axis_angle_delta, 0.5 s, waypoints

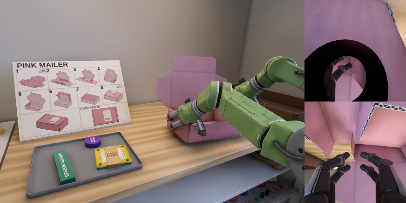R 561 -110 103, 71 3 -71, -4 100 1, 25, tips 18 -21 147, 18 21 146, -18 21 147, -18 -21 146. L 595 127 50, 77 1 -64, -2 100 0, 21, tips 18 21 146, 18 -16 145, -18 -16 145, -18 18 145. Base. Camera 15 547 353, 84 -45 -29, -46 -89 3

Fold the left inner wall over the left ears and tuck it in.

right position: 0.0 0.0 0.0; gripper: 2.5; thumb: 0.0 0.1 0.0; index: 0.0 0.0 0.0; middle: 0.0 0.0 0.0; ring: 0.0 0.0 0.0
left position: 0.0 0.0 0.0; gripper: 2.6; thumb: 0.0 0.2 0.1; index: 0.0 -0.4 0.2; middle: 0.0 0.3 0.2; ring: 0.0 -0.3 0.2
base: 0.0 0.0 0.0
